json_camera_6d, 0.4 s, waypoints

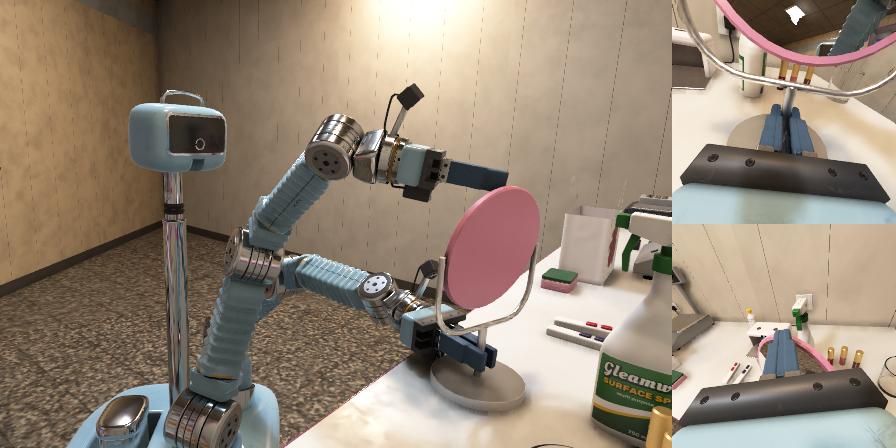R 209 -56 587, 94 24 -24, -29 18 -94, 0. L 206 187 635, 55 24 -80, -83 7 -55, 12. Camera 1245, 4 -98 -19
{"right": {"position": [0.209, -0.056, 0.587], "rotation": [0.179, -0.956, -0.234, -0.287, 0.176, -0.941], "gripper": 0.000}, "left": {"position": [0.206, 0.187, 0.635], "rotation": [0.072, -0.968, -0.240, -0.831, 0.075, -0.551], "gripper": 0.012}}

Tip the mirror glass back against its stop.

{"right": {"position": [0.222, -0.045, 0.568], "rotation": [0.176, -0.957, -0.232, -0.292, 0.174, -0.940], "gripper": 0.000}, "left": {"position": [0.205, 0.201, 0.637], "rotation": [0.087, -0.961, -0.261, -0.833, 0.073, -0.548], "gripper": 0.000}}
